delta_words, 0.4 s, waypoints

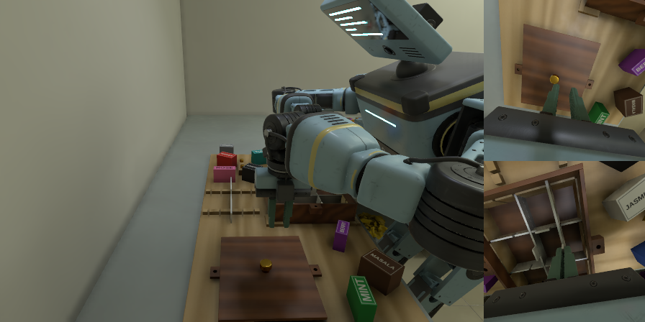R 205 422 877, 0 100 0, -4 0 100, 3. L 88 369 539, 0 100 1, 100 0 4, 21. Base. Camera 511, 1 39 92, 100 -2 0

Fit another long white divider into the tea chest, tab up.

R down 11 tipaway 1 open 1 L right 0 tipaway 0 B500500500
